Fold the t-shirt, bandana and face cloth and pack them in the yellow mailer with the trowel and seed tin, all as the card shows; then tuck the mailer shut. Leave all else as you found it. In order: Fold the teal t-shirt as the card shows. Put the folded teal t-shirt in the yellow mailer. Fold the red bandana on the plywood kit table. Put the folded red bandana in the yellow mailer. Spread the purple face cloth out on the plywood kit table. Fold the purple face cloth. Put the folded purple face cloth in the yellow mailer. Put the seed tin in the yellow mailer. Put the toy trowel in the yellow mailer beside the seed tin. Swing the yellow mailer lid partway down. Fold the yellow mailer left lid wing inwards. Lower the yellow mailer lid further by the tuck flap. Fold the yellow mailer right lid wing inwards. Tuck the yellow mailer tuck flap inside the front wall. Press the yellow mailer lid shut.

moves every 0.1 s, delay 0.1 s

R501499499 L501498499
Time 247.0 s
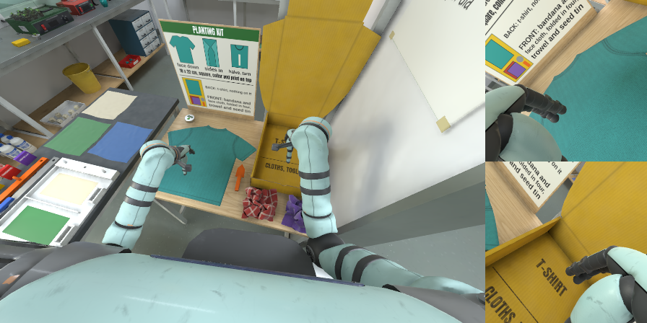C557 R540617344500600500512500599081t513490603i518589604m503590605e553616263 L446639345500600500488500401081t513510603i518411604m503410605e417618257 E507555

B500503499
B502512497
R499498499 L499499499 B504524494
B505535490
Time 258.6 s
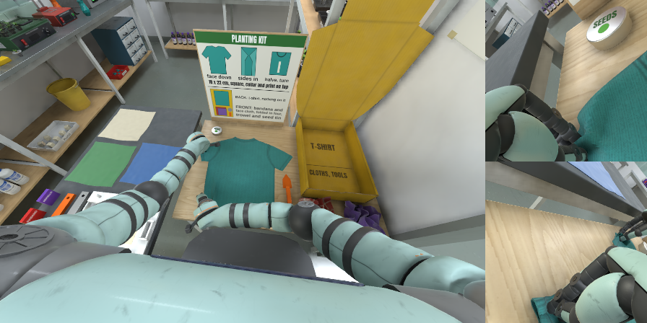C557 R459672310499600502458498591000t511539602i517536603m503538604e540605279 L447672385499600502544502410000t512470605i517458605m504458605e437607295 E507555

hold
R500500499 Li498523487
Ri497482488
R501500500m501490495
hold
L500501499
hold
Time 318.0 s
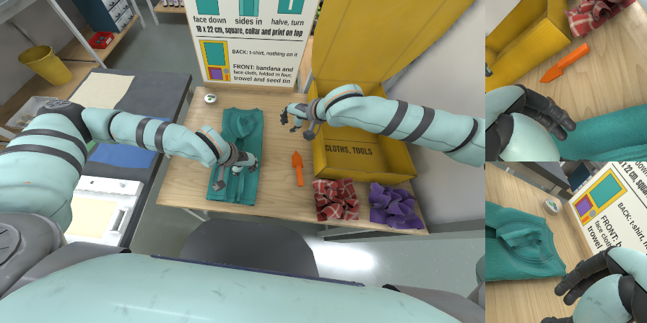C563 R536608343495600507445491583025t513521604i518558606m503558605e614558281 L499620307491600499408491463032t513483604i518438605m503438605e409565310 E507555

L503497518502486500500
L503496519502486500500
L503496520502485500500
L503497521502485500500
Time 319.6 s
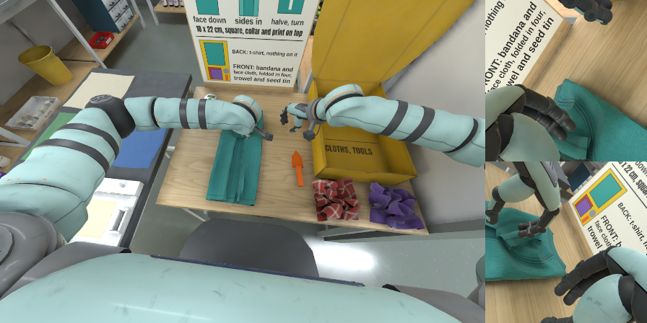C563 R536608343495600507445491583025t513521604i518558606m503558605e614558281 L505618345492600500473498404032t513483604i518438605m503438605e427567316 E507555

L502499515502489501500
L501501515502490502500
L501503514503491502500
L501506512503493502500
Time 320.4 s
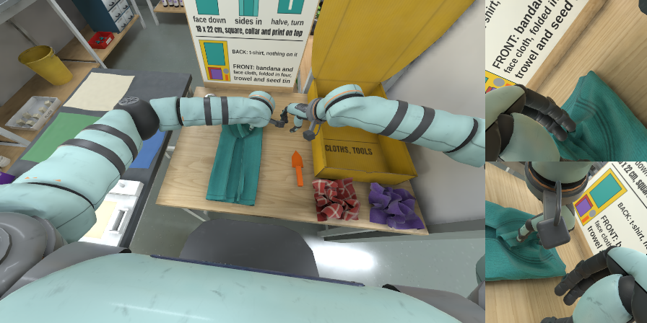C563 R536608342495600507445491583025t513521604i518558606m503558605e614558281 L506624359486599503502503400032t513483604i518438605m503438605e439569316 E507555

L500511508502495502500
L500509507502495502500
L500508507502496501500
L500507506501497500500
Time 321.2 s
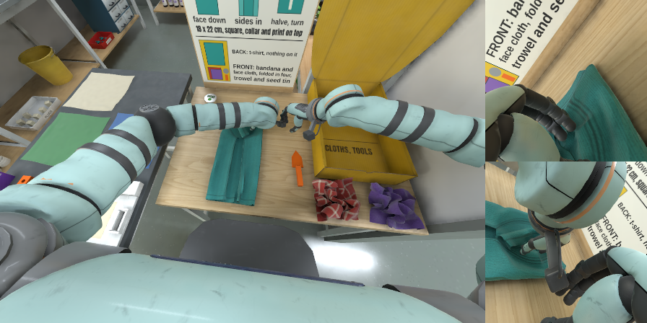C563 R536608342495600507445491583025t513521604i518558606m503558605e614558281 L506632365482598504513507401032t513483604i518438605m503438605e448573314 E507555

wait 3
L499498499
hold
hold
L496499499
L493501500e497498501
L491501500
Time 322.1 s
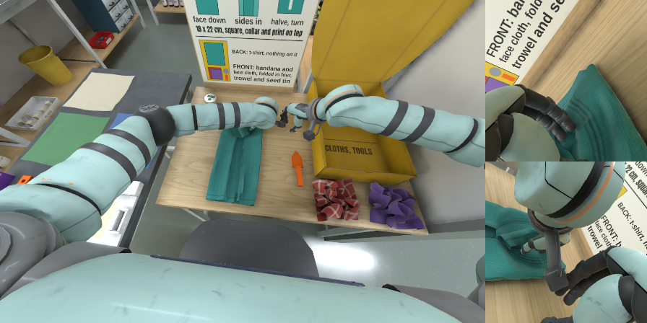C563 R536608342495600507445491583025t513521604i518558606m503558605e614558281 L506632365482598504513507401032t513483604i518438605m503438605e447573314 E507555

L491500500
L489500500
L487499500
L486498500
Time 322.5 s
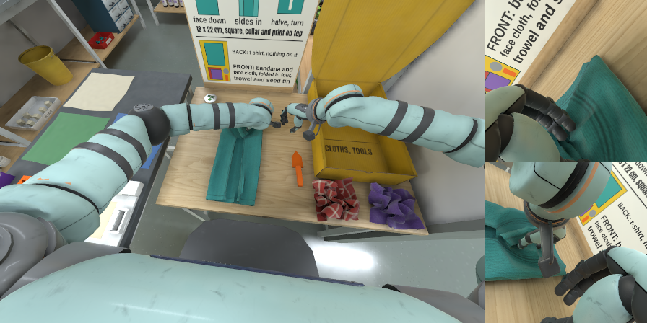C563 R536608343495600507445491583025t513521604i518558606m503558605e614558281 L502633366482598504513507401032t513483604i518438605m503438605e444573315 E507555

L484498500
L483498500
L482498501
L481498501
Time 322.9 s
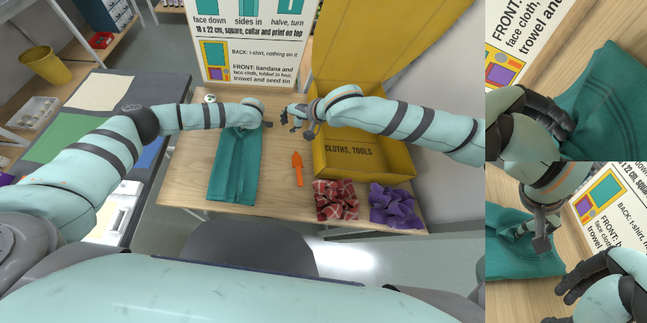C563 R536608343495600507445491583025t513521604i518558606m503558605e614558281 L495633367482598504513507401032t513483604i518438605m503438605e438573315 E507555

L479498500e483495500
L479498500
L480497501
L484497500500501499500
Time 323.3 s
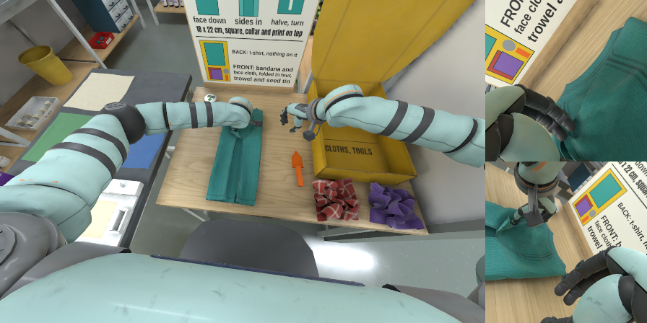C563 R536608343495600507445491583025t513521604i518558606m503558605e614558281 L486633367482598504513507401032t513483604i518438605m503438605e430571315 E507555

L487496499499502498500
L489495498499504497500
L491494497499505496500
L492492497498506496500
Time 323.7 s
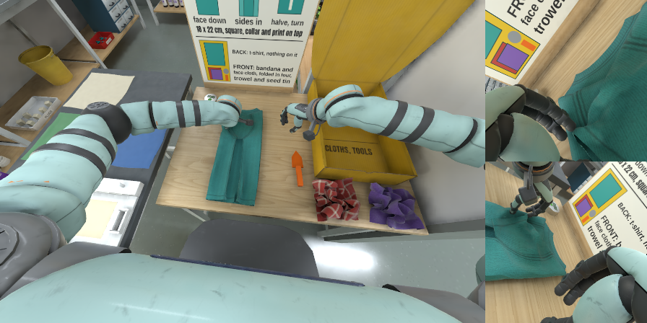C563 R536608343495600507445491583025t513521604i518558606m503558605e614558281 L481632367485599504510506401032t513483604i518438605m503438605e422570313 E507555

L492490496498506497500
L493489496499505497500
L494489496499505496500
L495489495498505496500
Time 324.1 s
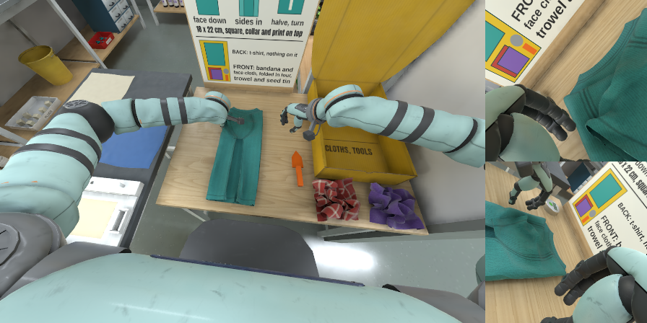C563 R536608343495600507445491583025t513521604i518558606m503558605e614558281 L478628366491600503501503400032t513483604i518438605m503438605e415567312 E507555

L496489495498505497500
L497489495499504497500
L497489495499504498500
L498490495499503498500
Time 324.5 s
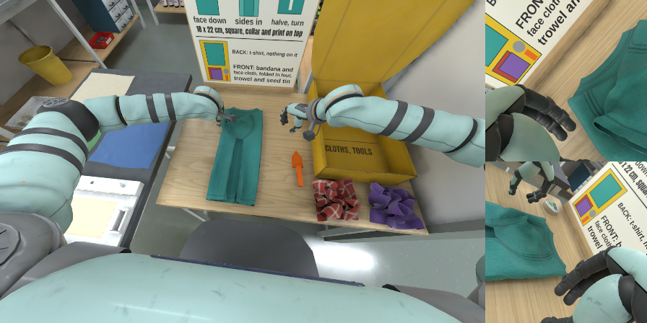C563 R536608343495600507445491583025t513521604i518558606m503558605e614559281 L476624364496600501494501400032t513483604i518438605m503438605e409564310 E507555

L499490496499503498500
L499492497499503498500
L499493497
hold
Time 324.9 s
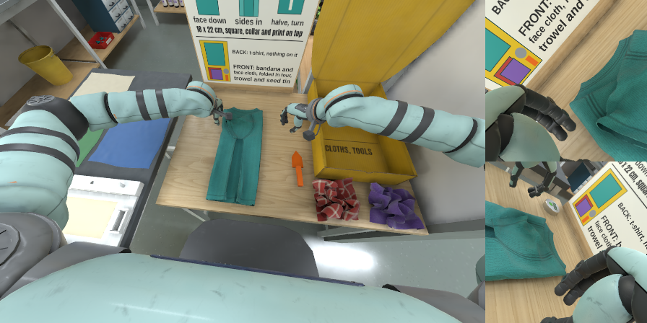C563 R536608343495600507445491583025t513521604i518558606m503558605e614559281 L475620363499600500489500401032t513483604i518438605m503438605e406562309 E507555

hold
L500498499
hold
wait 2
R495499495499501500500t500495500i500505500m500505500 L500499493500502500500t500502500i500498500m500498500
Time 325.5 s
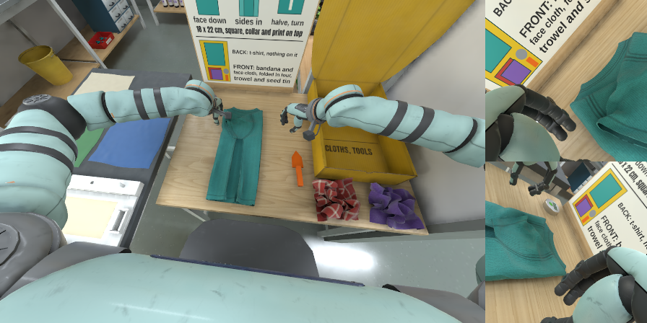C563 R536608343495600507445491583025t513521604i518558606m503558605e614558281 L475619362500600500489500401032t513483604i518438605m503438605e405561309 E507555

R491499491t500494500i500506500m500506500 L500499486500504500500
R487500488499501499500t500495500 L499498481499505500500e493496497
R484501486498502499500 L499498478499505500500e492496496
R483502484498502499500 L500499474499506500500e491498495
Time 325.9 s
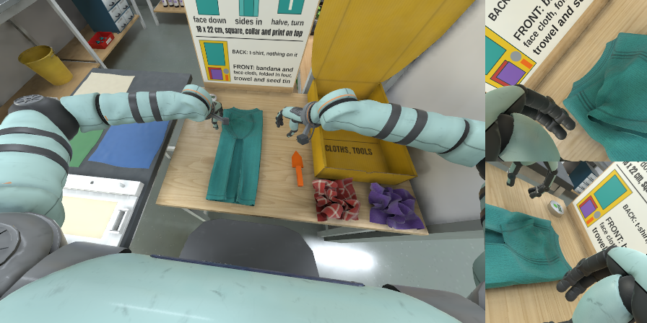C563 R532609339496600506446493584035t513516604i518563606m503563605e613559282 L475619356499600499483499401035t512484604i518436605m503437605e403560308 E507555

R481503481498502498500 L500499471499507500500
R480505479497502498500 L499499469499508500500
R479506477497503498500 L500498466499509500500
R479507474497503498500 L500498464498509500500
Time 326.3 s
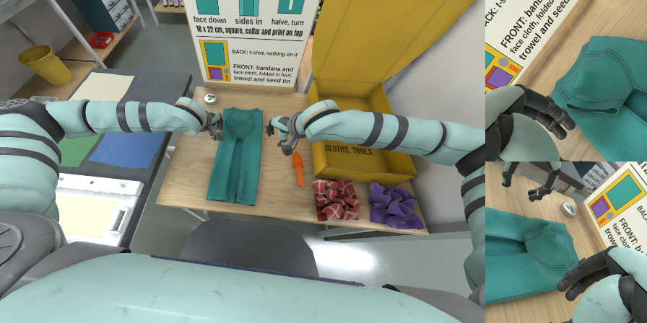C563 R525611332498600502449497586036t513515604i518564606m503564605e608562286 L475619345499600498473498404035t512485604i518436605m503437605e398559305 E507555

R479508473497503498500 L499499464498509500500
R481509472496503498500 L499499463498510501500
R482509471497502499500 L498499462498510501500
R484511471498502499500 L499500463499509500500
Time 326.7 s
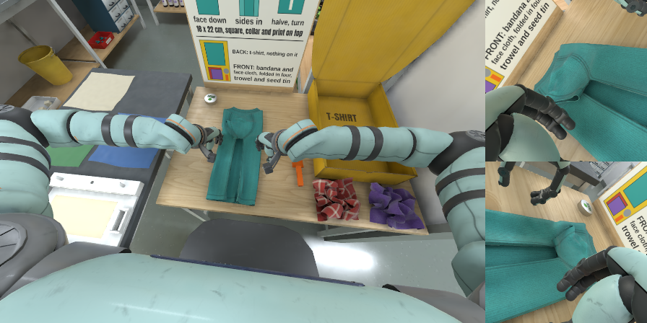C563 R515616318502600497454504589036t513515604i518564606m503564605e600567290 L475619327498600496458496409036t512485604i518436605m503437605e393559301 E507555

R486512470500502500500 L499501464500508500500
R488513470e488517499 L499505465500508500500e493505492
R490513473501501500500e488516498 L499509468500507499500e494510490
R493511479 L500508476500505499500e493526482
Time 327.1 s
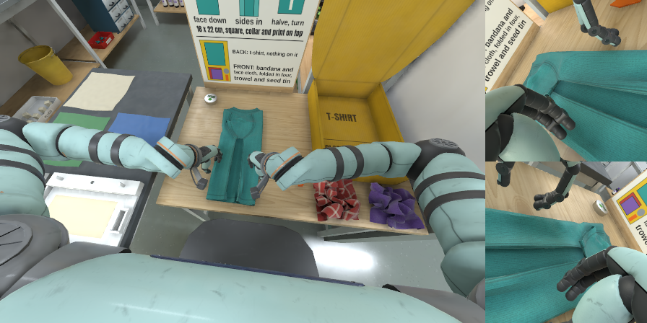C563 R509622306502600497456504590036t513515604i518564606m503564605e594575291 L474622312498600497447496416036t512485604i518436605m503437605e389561297 E507555

R495507486 L504506483500504499500e495552467
R497505489500500501500 L504505488501503499500e501581440
R497505490 L500504490502502500500e514591419
R497506488 L497506488501502500500e534585407
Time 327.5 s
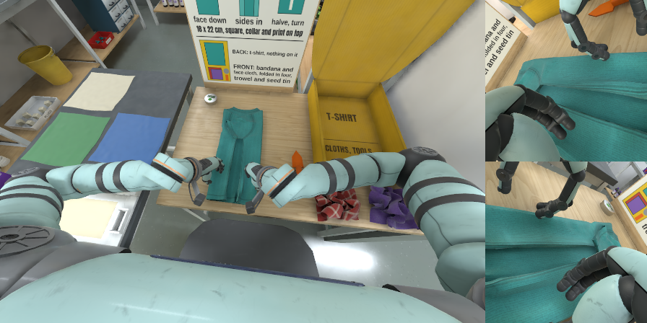C563 R507626300501600497456503590036t513515604i518564606m503564605e591580289 L475625305500600497441497419036t513485604i518436605m503437605e388584281 E507555

R497508484501501500500 L497509485501502500500e557574397
R496510482 L496512483502502501500e578555394
R500494500500499500500 L498496498502500501500 B499499500
L498496498 B499500499
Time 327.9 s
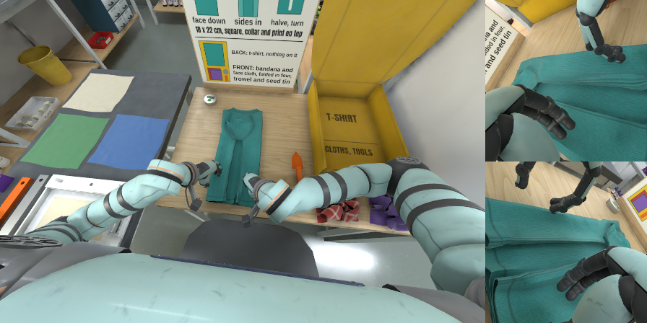C563 R504630294501600497457503590036t513515604i518564606m503564605e587586285 L473626303498600498440498420036t513485604i518436605m503437605e393604257 E507555

hold
hold
hold
R499497499 L499497499
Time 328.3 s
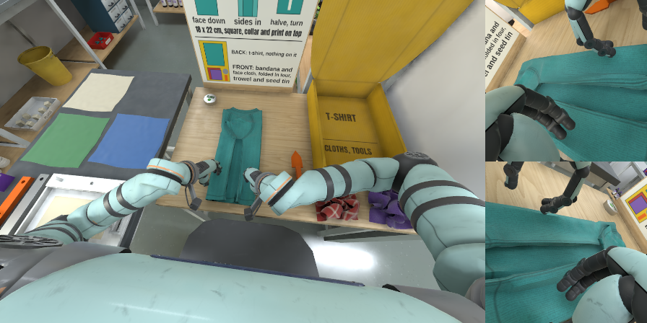C563 R505627297501600497456503590036t513515604i518564606m503564605e589583287 L473626304497600499440498420036t513485604i518436605m503437605e394603259 E507555

R499491498e501504490 L499491499501500500500e500493502
R499484499e502504481 L499484499e500484501
R499479499501500500500e501496479 L500478500e500477501
R500475499e499493480 L501474500e499474502
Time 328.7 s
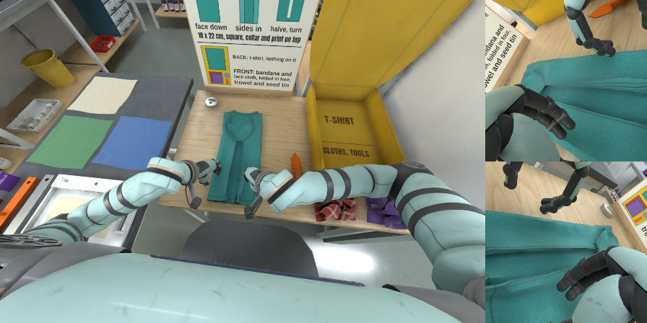C562 R506626300501600498456503590036t513515604i518564606m503564605e591588286 L473625306498600500440499420036t513485604i518436605m503437605e395605262 E507555

R501474499e499490482 L501474500e499474502
R501476499e499488485 L501477499500500500500e499476500
R500479500e499487487 L501479499e499477499
R500480499e498487487 L500479499e499477500
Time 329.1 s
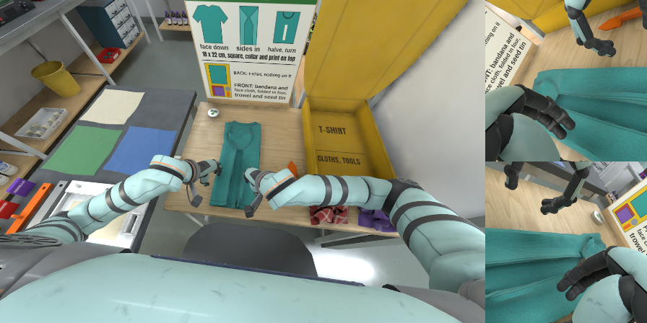C560 R506626304501600498456502590036t513515604i518564606m503564605e590595283 L474624311498600500440499420036t513485604i518436605m503437605e395604267 E507555

R500480499e498487487 L500480499e499477499
R501481499e498487487 L501481499e499477499
R501480499e498488487 L500480499e499477499
R500480499e496490486 L500480499e499477500
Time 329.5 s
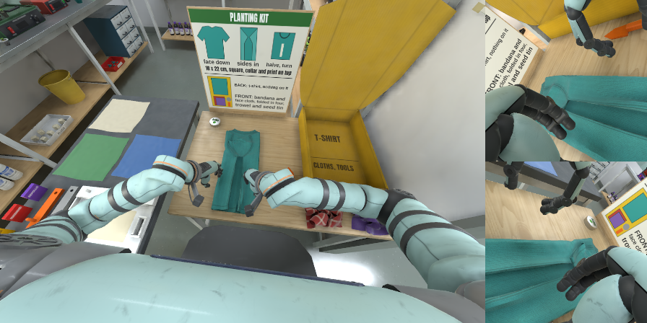C558 R507627308501600498456502590036t513515604i518564606m503564605e590598281 L474626315498600500440499420036t513485604i518436605m503437605e395603271 E507555

R500483499e495492484 L501483499e499478499
R500490499499500500500e496495482 L501489499499500500500e499481497
Re496502486 Le499490498
hold
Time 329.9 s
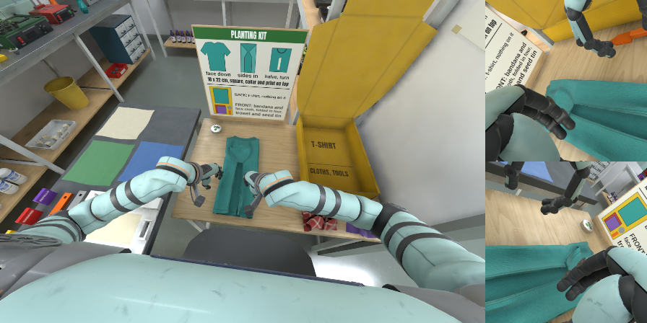C557 R507630310501600497456503590036t513515604i518564606m503564605e588604277 L475628317498600499440498420036t513485604i518436605m503437605e395602273 E507555

R501499499
hold
hold
R500502497 L500503497
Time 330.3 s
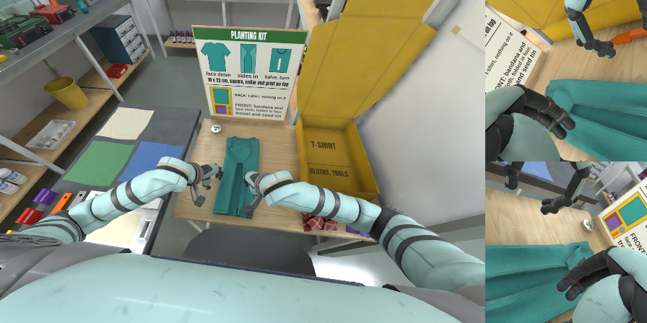C557 R507630310501600497456503590036t513515604i518564606m503564605e588604275 L475629317498600499440498420036t513485604i518436605m503437605e395601272 E507555

R499508496501500500500 L500508495
R499513495 L501512494501501499500
R499515495501501501500 L501516494
R499519494 L500520493
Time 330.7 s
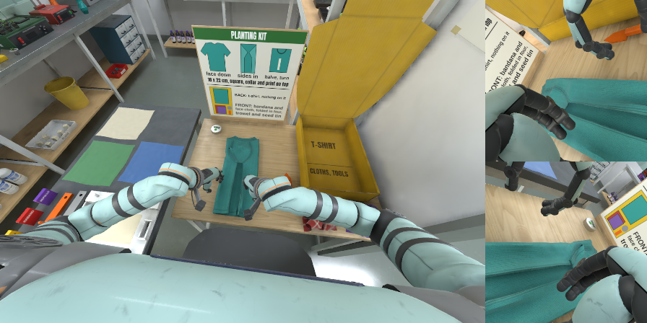C557 R507635309501600498456502590036t513515604i518564606m503564605e588605273 L475634315498600500439499420036t513485604i518436605m503437605e394602269 E507555

R498521494501500500500 L500522492500501499500
R498523494 L500524492
R499524493501500501500 L500526492501501499500
R499525494502500501500e501504493 L500526492
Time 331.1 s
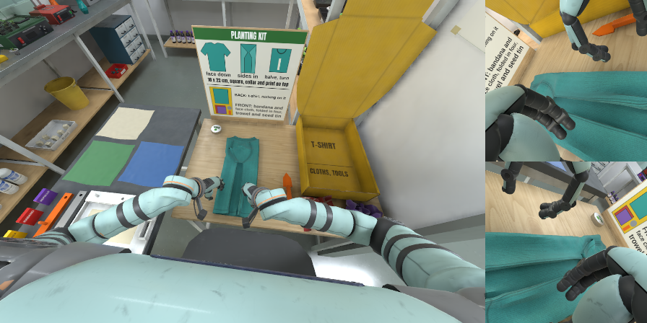C557 R506646307500600499457501590036t513515604i518564606m503564605e588608269 L475645312499600500438499421036t513485604i518436605m503437605e394604263 E507555

R499525494e500503494 L500526493
R500524495501500500500e499504494 L501525493501501499500
R500522496e499503494 L501523494
R500520496501501501500e499503495 L500521494
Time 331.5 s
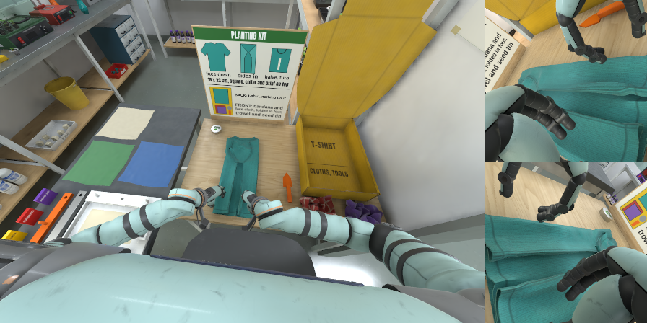C557 R505656305500600501457499590036t513515604i518564606m503564605e588610266 L475655310500600501437501422036t513485604i518436605m503437605e394606257 E507555

R500517496 L500517496
R500513498501500501500 L500514497501500499500
R500509498 L500510497
R500505498 L501505498
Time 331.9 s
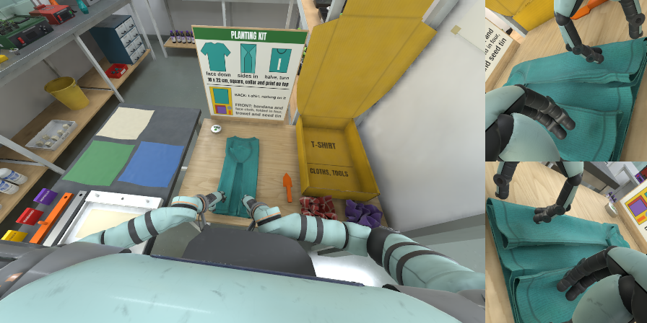C557 R505665304499600502457498590036t513515604i518564606m503564605e587611264 L474665308501600502437502422036t513485604i518436605m503437605e396608254 E507555

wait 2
L500498499
L500499499
R500501500 L500501500
R500503500 L500503500
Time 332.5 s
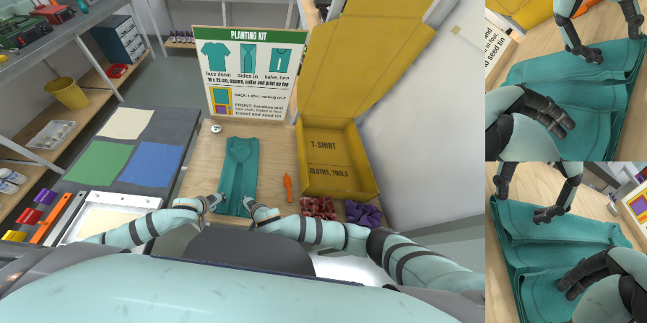C557 R505666304499600502457497590036t513515604i518564606m503564605e587611263 L475666308502600502437503422036t513485604i518436605m503437605e396608254 E507555

R500504500 L500504500
R500504500 L501504499
L501502499500499500500
hold
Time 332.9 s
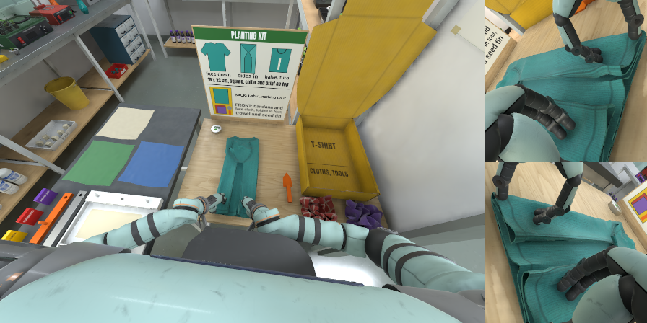C557 R505668304499600502457498590036t513515604i518564606m503564605e587612263 L475668308502600502437503422036t513485604i518436605m503437605e397609253 E507555

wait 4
L501498500
hold
hold
hold
L501499499
R501500500 L501500499
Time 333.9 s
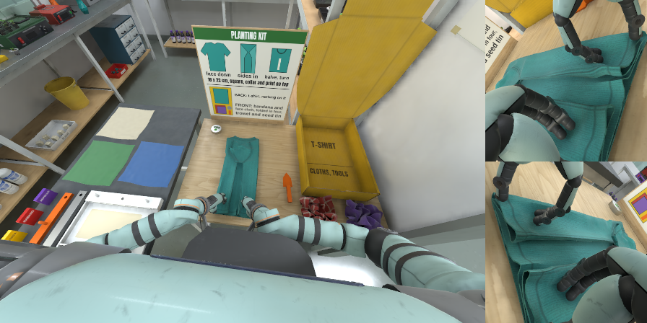C557 R505668304499600502457497590036t513515604i518564606m503564605e587612263 L475669308502600502438502422036t513485604i518436605m503437605e397609253 E507555

L500501499
R500499499 L500501499
hold
L500500500
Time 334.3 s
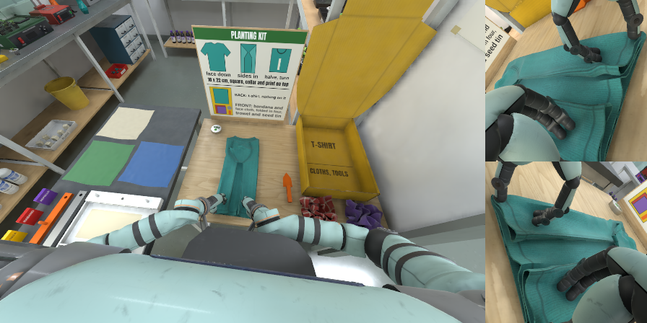C557 R505669304499600502457497590036t513515604i518564606m503564605e587612263 L475669308502600502438503422036t512485604i518436605m503437605e397609253 E507555

hold
L500500499
hold
hold
R500500500 Lt500501501
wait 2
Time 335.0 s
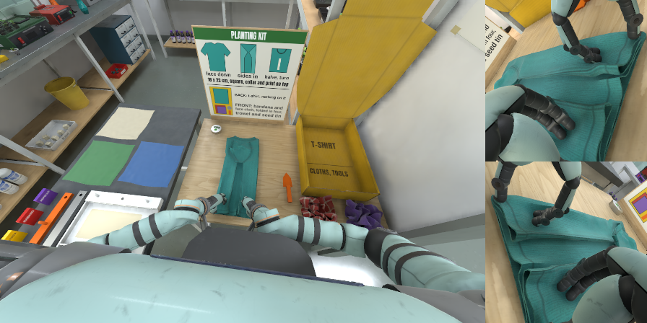C557 R505669304499600502457497590036t513515604i518564606m503564605e586612263 L475670308502600502438503422036t512485604i518436605m503437605e397609253 E507555

Lt501501500
Rt500503500i500496500m500497500 Lt501497500i500503500m500502500
R500499500t500505500i500494500m500495500 L501501501t500494500i500505500m500505500
R500499501t500505500i500494500m500495500 L502500501
R499500502t500505500i500493500m500495500 L502500501t500494500i500505500m500505500
R499500502t500504500i500493500m500495500 L502501502t500494499i500505500m500505500
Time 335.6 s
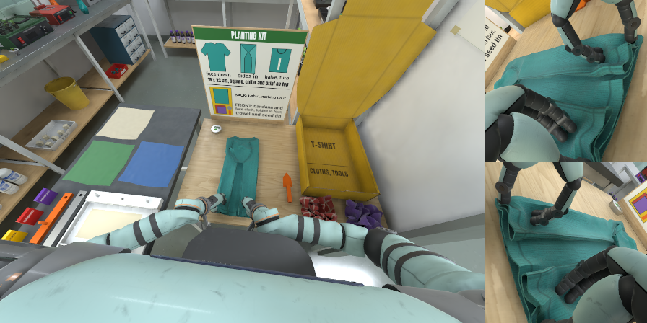C557 R505669305499600502457497590027t513519604i518558606m503559605e586612264 L475669309501600502438502422027t512481605i518440605m503441605e398609254 E507555

R500499502t500504500i500493500m500495500 L502500502t500494499i500505500m500505500
R500499503t500505500i500493499m500495500 L501500502i500505500m500505500
R499500503i500493499m500495500 L501501502t500496500i500505500m500505500
R499500502t500505500i500493500m500495500 L502501502t500497500i500505500m500505500
